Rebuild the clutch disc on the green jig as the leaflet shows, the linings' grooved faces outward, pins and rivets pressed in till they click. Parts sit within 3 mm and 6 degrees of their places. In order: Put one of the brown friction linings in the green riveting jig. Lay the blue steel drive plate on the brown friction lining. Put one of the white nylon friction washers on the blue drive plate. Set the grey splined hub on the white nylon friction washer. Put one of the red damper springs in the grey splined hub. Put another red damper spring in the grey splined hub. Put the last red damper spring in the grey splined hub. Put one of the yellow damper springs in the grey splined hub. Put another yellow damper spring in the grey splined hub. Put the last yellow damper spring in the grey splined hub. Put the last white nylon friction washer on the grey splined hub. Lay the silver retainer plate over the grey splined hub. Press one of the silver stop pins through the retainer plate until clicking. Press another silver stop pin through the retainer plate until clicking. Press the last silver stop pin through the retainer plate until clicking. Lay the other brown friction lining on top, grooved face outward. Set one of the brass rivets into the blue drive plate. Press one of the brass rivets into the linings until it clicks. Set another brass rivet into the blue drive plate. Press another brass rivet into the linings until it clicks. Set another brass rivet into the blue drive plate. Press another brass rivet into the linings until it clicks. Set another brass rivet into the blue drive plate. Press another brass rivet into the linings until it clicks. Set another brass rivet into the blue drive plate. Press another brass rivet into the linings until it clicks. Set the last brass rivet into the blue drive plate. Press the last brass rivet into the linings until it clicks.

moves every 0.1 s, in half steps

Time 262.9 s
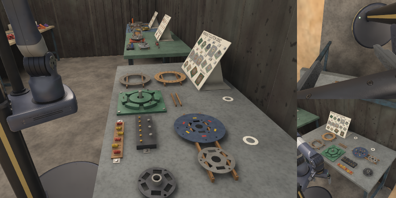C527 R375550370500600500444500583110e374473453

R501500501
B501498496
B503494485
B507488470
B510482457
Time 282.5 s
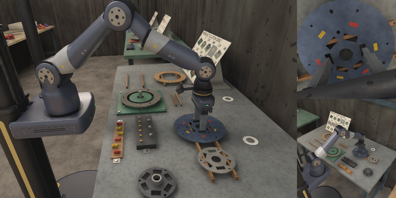C527 R547615417500600500491500600066e476510430

R499510499
R499510499
R497508500
R497504500
hold
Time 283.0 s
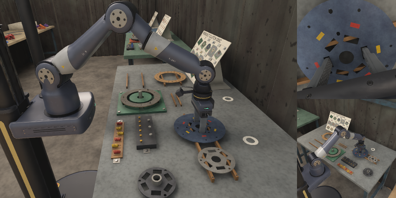C527 R547617417500600500491500600066e477512429

R499498499501500499490
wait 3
R497498500500500500492
hold
hold
R497480500
R497460500
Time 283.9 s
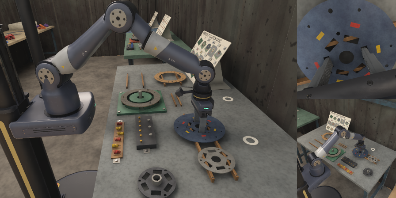C527 R547617417500600500491500600064e476511429

R493432507
R482416518
R457434542
R435470565
R423490576
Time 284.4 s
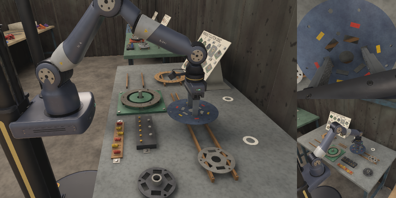C527 R539602426501600500492500600064e466498435

R423494576
R422496577
R420498579
R423496576
R423496576
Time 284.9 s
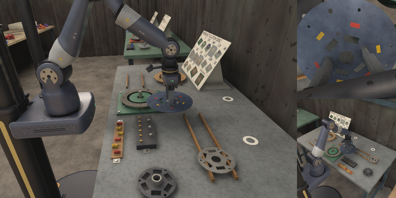C527 R518601447501600500491500600064e453486445

R423496576
R422496577
R423496576
R422498575
R425498572
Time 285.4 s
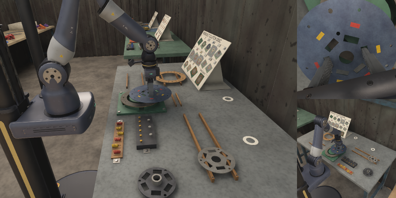C527 R499601466501600500491500600064e440480453

R433498566
R453502546
R472508528
R489506511
hold
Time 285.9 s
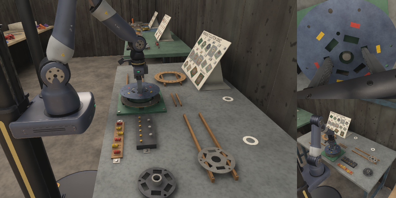C527 R485603480501600500491500600064e436478458

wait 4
R500498497
hold
hold
hold
R501498499
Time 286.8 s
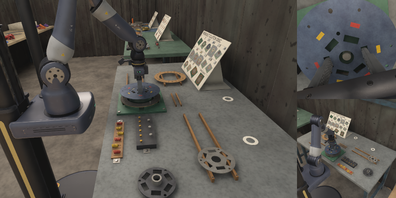C527 R486603480501600500491500600064e436479458

R501502499
R501506499
R499508499
R499508499
R499508499
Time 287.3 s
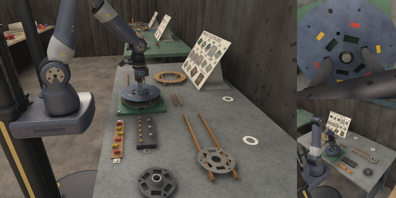C527 R486606480501600500491500600064e438480458

R499508499
R499508499
R499508499
R499508499
R500508497
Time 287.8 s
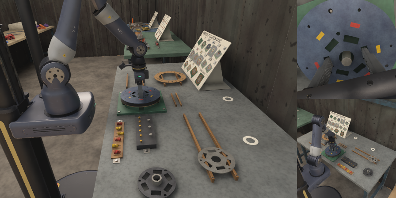C527 R486609480500600500491500600064e440481459

R501506499
R500506500
R499508499499500501500
R499510499
R499508499
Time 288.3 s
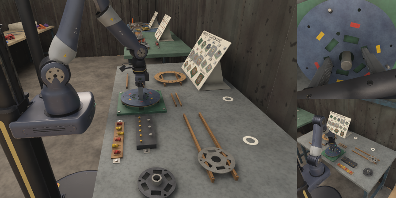C527 R486612480500600500491500600064e443482461

hold
hold
hold
R500500497500500500510
hold
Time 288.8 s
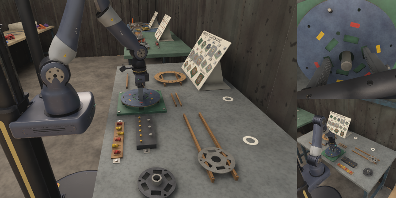C527 R486613480500600500491500600068e443483461

R499492499
R499474499500500500497
R510454499500500497500
R531444497500500494500
R559454497501498493500
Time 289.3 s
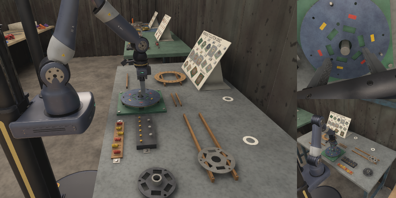C527 R489604480502600500491500600066e439480458

R588476498503498489500
R602494498503498486460
R607500498503496486460
R607500498501496484460
R607498498501498484460
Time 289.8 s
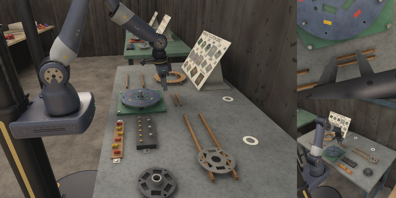C527 R520602480515599503488499599035e449485458

R606496499503498483461
R606498499503498483500
R607498501503496483500
R609498502503496483500
R607496503503498483500
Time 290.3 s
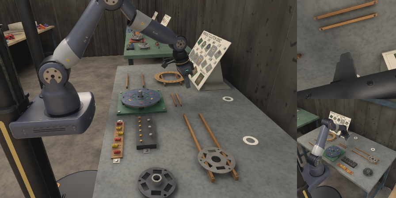C527 R550601480529596506485498599000e463496459

R607496503502498482500
R606496505503498480500
R606496508503496480500
R607496509502496482500
R607496509502498482500
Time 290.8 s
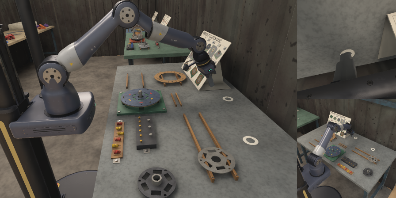C527 R580601482544590508482499598000e476512460

R605498509503498480500
R605502509503498480500
R583524508501498484500
R552554505501498490500
R524564502501498493500
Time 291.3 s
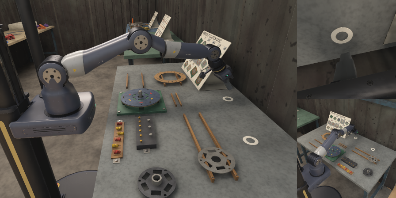C527 R601609484554583511480500598000e488537461

R507552501
R499530501
hold
R497502500
hold
hold
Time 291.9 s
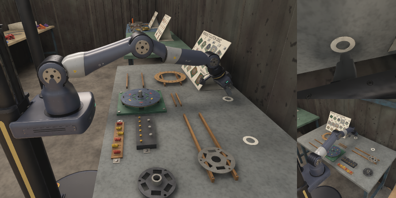C527 R601615484555583511480500598000e489542461

hold
hold
R496496499
hold
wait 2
R497508497
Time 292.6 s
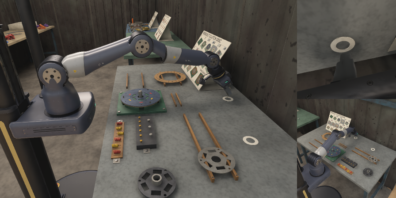C527 R601615484555583511480500598000e489541461

R496518496
R497522494
R497518497
R499510499
hold
